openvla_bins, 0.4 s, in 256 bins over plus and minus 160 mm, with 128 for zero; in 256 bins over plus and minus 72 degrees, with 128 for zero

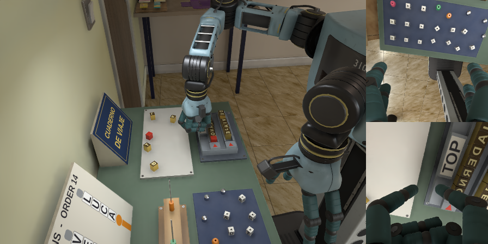R 43 29 860, 3 78 62, 94 -23 24, 23, tips 19 -20 131, 19 20 131, -19 -19 81, -19 12 105. L 201 145 476, 3 79 62, -21 -60 77, 112, tips 19 66 131, 19 -66 131, -19 -66 131, -19 66 131. Base. Camera 1504, -3 -79 -62

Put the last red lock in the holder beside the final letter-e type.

56 123 152 127 95 102 53 128 128 128 128 128 128 128 128 128 128 128 128 128 128 128 128 128 128 255 128 128 128 128 128 128 128 128 128 128 128 128 128 128 128
